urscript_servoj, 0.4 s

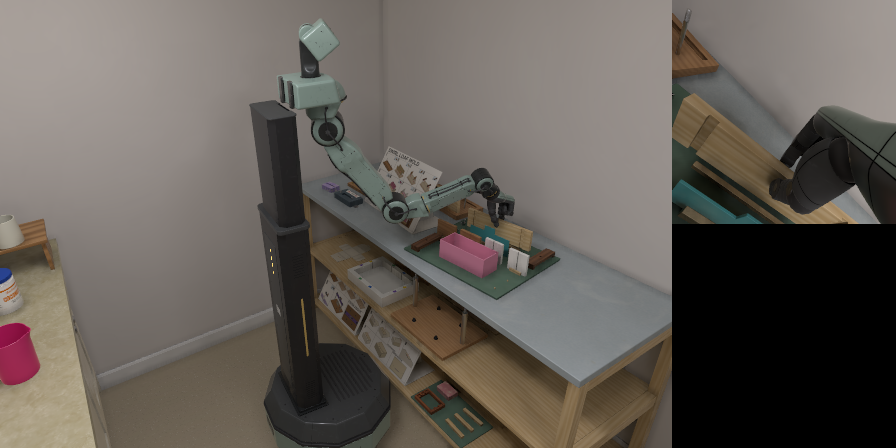R joints 23 30 83 18 -76 -36, 734 -193 114, 7 -9 -99, 97 22 5, 1, tips 19 40 148, 22 68 150, 8 53 77, -14 50 69. Torso joints 711. Base. Camera -575 -1562 1080, 35 81 -47, 91 -42 -5
servoj([0.3949, 0.5231, 1.4406, 0.3166, -1.3337, -0.6257])
rq_move(252)
set_thumb([0.019, 0.040, 0.148])
set_index([0.022, 0.068, 0.150])
set_middle([0.008, 0.053, 0.077])
set_ring([-0.014, 0.050, 0.069])
set_torso([0.711])
set_base([0.000, 0.000, 0.0000])

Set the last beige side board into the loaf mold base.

servoj([0.3794, 0.5413, 1.4880, 0.3007, -1.3908, -0.5878])
rq_move(255)
set_thumb([0.022, 0.058, 0.142])
set_index([0.025, 0.050, 0.143])
set_middle([0.008, 0.053, 0.076])
set_ring([-0.014, 0.050, 0.068])
set_base([0.000, 0.000, -0.0003])
